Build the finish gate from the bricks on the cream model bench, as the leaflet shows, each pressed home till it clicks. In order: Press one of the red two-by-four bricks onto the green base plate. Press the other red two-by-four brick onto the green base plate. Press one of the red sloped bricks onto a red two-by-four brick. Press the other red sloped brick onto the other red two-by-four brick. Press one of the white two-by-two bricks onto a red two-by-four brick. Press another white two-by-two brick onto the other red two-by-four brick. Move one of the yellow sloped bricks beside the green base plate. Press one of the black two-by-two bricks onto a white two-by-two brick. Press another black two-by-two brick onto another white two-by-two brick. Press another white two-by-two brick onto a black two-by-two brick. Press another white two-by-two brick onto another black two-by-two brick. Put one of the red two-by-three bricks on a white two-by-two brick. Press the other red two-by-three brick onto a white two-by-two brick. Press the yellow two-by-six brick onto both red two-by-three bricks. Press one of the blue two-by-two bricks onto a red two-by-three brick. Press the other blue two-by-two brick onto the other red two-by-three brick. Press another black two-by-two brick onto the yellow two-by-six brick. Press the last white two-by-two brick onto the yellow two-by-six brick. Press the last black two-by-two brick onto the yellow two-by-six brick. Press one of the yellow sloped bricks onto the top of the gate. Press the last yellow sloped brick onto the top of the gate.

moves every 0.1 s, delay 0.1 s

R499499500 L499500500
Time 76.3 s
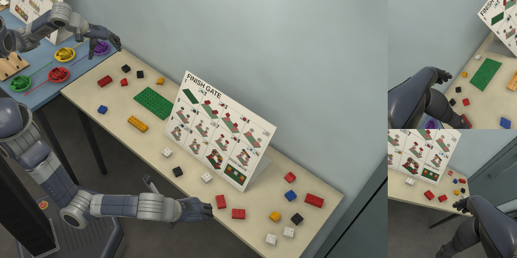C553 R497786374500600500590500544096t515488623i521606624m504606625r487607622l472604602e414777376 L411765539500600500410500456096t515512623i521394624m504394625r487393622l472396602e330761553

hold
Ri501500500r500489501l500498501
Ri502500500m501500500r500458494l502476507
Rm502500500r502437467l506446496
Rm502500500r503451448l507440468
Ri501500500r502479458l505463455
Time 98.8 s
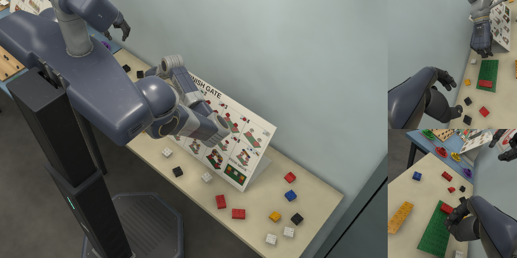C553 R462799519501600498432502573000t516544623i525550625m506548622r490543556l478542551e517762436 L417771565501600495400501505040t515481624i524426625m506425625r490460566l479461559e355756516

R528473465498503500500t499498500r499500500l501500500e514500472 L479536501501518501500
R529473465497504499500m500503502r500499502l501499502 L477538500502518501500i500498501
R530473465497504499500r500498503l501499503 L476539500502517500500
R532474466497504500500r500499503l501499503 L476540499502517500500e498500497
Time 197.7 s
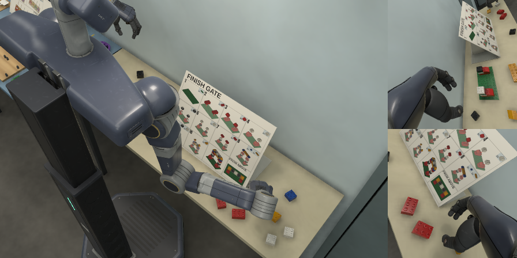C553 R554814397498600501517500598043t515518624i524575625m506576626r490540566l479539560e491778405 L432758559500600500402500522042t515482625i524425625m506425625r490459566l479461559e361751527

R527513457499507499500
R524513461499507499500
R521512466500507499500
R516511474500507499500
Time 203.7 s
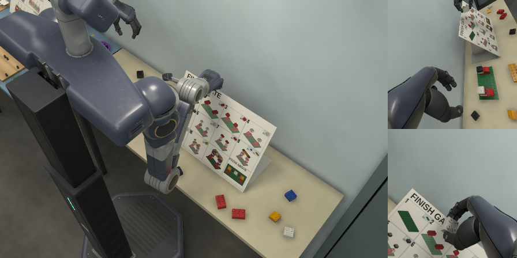C553 R509759489511595528548470582025t515525624i524566626m507566625r490542556l478542551e480780410 L432758559500600500402500522042t515482625i524425625m506425625r490459566l479461559e361751527

R463496538498502501500e541492540
R463502538497503502500e532488547
R462507538496503503500e520486547
R465515536495503503500
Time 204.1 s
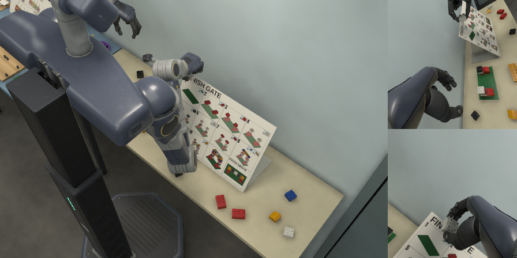C553 R494758504511596525551473581025t515525624i524566626m507566625r490542556l478542551e492777424 L432758559500600500402500522042t515482625i524425625m506425625r490459566l479461559e361751527

R467523533494503503500
R471532528494504503500
R476539524495504504500
R482546519495503504500
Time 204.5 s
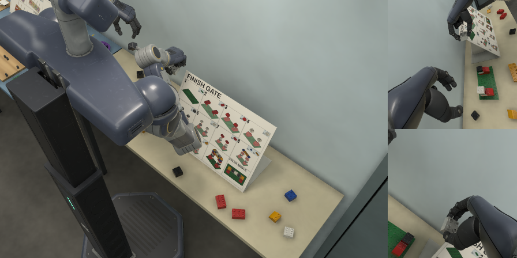C553 R478770521508599515557483580025t515525624i524566626m507566625r490542556l478542551e492772440 L432758559500600500402500522042t515482625i524425625m506425625r490459566l479461559e361751527

R487550515495503503500
R491552510495503503500
R495553506496502504500
R498550502496502504500
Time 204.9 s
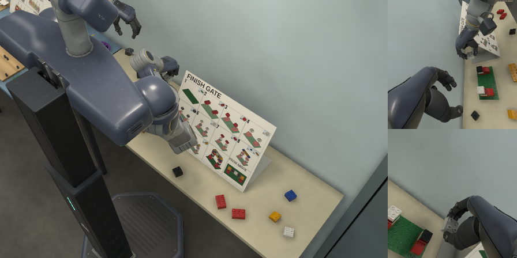C553 R472789527505600507561492579025t515525624i524566626m507566625r490542556l478542551e489772440 L432758559500600500402500522042t515482625i524425625m506425625r490459566l479461559e361751527

R500545500497502503500
R501535499498502502500
R502524498498502501500e502500499
R501513498
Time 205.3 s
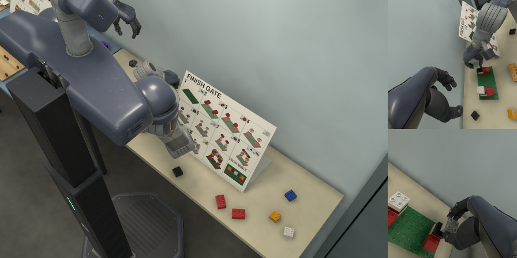C553 R471809528501600501564498577025t515525624i524566626m507566625r490542556l478542551e488774436 L432758559500600500402500522042t515482625i524425625m506425625r490459566l479461559e361751527

hold
hold
R500499498
hold
hold
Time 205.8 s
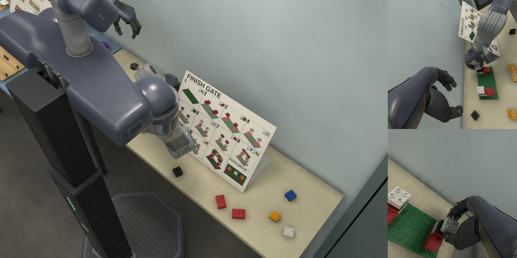C553 R472813528501600500565499576025t515525624i524566626m507566625r490542556l478542551e488774436 L432758559500600500402500522042t515482625i524425625m506425625r490459566l479461559e361751527

R501499498
hold
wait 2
R499503499
R499507499
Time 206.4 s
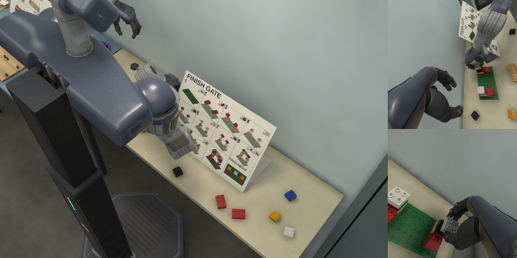C553 R472813527501600500565499576025t515525624i524566626m507566625r490542556l478542551e488774436 L432758559500600500402500522042t515482625i524425625m506425625r490459566l479461559e361751527

R498505500
R498501501
R499500499
R500500497500500501500
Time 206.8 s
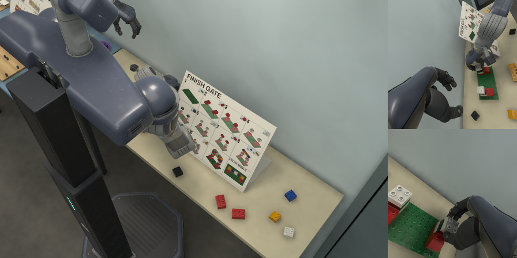C553 R471815528501600500565499576025t515525624i524566626m507566625r490542556l478542551e488774436 L432758559500600500402500522042t515482625i524425625m506425625r490459566l479461559e361751527

R501500498
R502500500
R500500500
R497500498
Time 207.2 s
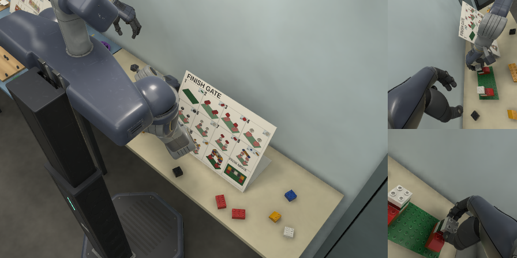C553 R471815528500600500565500576025t515525624i524566626m507566625r490542556l478542551e488774436 L432758559500600500402500522042t515482625i524425625m506425625r490459566l479461559e361751527

R498501498
R500502498
R501505499
R502509499
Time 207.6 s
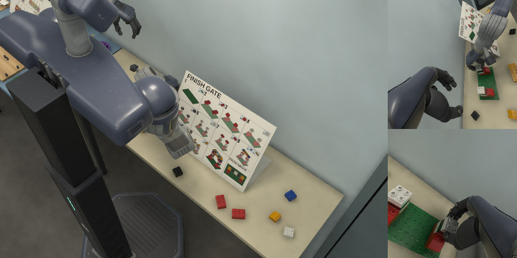C553 R471815528500600500565500576025t515525624i524566626m507566625r490542556l478542551e488774436 L432758559500600500402500522042t515482625i524425625m506425625r490459566l479461559e361751527

hold
hold
Rt504532488i498484494m499486495r500501499
R501506498
hold
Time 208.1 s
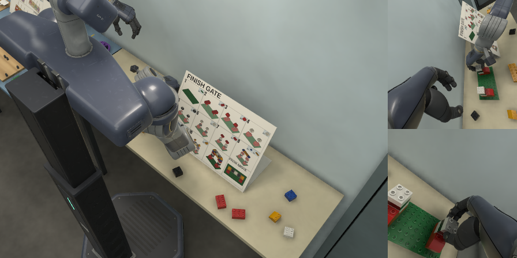C553 R471816528500600501565500576025t515525624i524565625m506565625r490542556l478542551e488774436 L432758559500600500402500522042t515482625i524425625m506425625r490459566l479461559e361751527

R501508498
R501510498t503525492i498489496m499490496
R501506498t501509498i499496499m500497499
R500502498t500499500i500501500m500501500
R500500498t500498500i500502500m500502500
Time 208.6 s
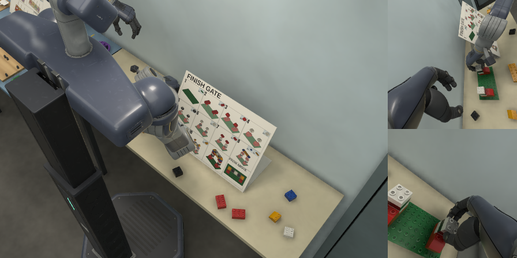C553 R471816528500600501565500576027t515523624i524565625m506566625r490543556l478542551e488774436 L432758559500600500402500522042t515482625i524425625m506425625r490459566l479461559e361751527

R500497498t500497500i500503500m500503500
R500493497t500497500i500504500m500504500
R500489498t500495500i500508500m500508500r500498504l501498504
R500485498t500497500r500499503l500499503
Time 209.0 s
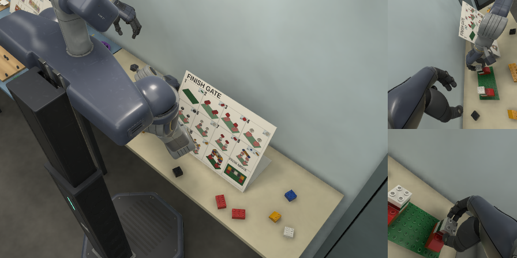C553 R471814528500600500565500576037t515519624i524571625m506571625r490542557l478541552e488774436 L432758559500600500402500522042t515482625i524425625m506425625r490459566l479461559e361751527

R500481498500499500500i500505500m500505500r500499506l501498506
R496479495501494502500t500492500i500510500m500510500r500499504l500499503
R492478488503489504500r500500502l500500503
R487478474504486505500m500506500r500500502l500500502
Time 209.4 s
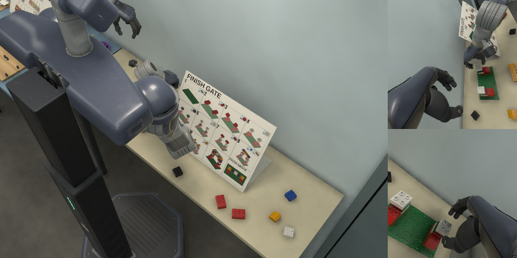C553 R470806527498600501560500580052t515514624i524580625m506581625r490541562l478539556e488774436 L432758560500600500402500522042t515482625i524425625m506425625r490459566l479461559e361751527

R484479462503485506500r500500502
R487484454502486506500r500500502
R493488450502487505500r500500502l501500501
R500492448502489505500
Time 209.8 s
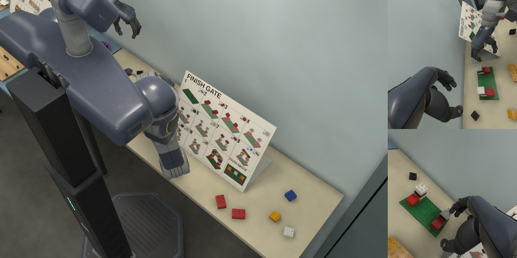C553 R464797507487599504539501592059t515510624i524584625m506584625r490541565l478539559e481780411 L432758559500600500402500522042t515482625i524425625m506425625r490459566l479461559e361751527

R506495448501491504500
R511497448501492503500
R515500449500492502500
R519503450499492500500
